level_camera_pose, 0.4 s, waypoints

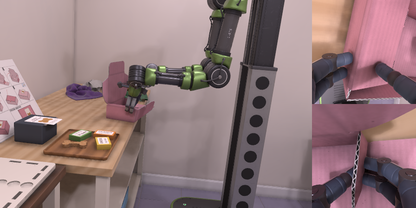R -115 393 1598, -40 92 1, 24 9 97, 0, tips 0 -10 144, 12 6 145, -12 2 143. L -98 342 1381, -17 91 38, 12 -36 92, 32, tips 0 24 142, 12 -22 144, -12 -29 145. Base. Camera 414, 2 22 97, 100 -8 0
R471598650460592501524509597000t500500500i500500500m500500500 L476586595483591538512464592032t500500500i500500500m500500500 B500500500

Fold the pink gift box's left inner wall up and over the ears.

R472603650463593502524508597000t500524486i500482491m500486494 L475586596484591538516464592055t500514504i500487503m500496502
